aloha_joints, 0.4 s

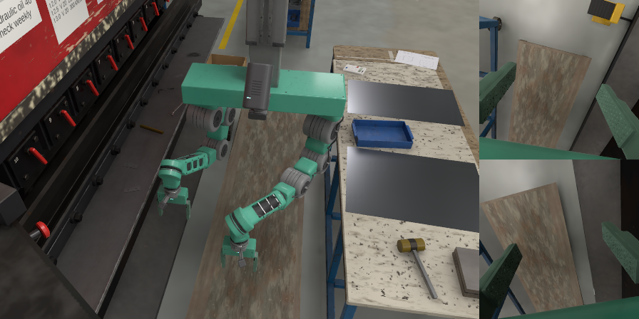R joints 16 -63 75 106 105 162 89, 267 -322 973, 1 -4 -100, 2 -100 4, 104. L joints -28 4 68 40 122 145 151, 475 -21 973, 0 0 -100, 0 -100 0, 104. Torso joints 307. Base. Camera 1343 106 2247, -75 -11 -65, -15 99 0
[-0.496, 0.070, 1.179, 0.694, 2.134, 2.530, 2.630, 1.00, 0.280, -1.094, 1.312, 1.856, 1.836, 2.828, 1.559, 1.00, 0.307, 0.000, 0.000, 0.000]

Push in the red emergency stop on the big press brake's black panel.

[-0.496, 0.069, 1.180, 0.694, 2.133, 2.531, 2.630, 1.00, 0.246, -0.717, 1.188, 1.687, 1.823, 2.605, 1.603, 0.49, 0.307, 0.000, 0.000, 0.000]
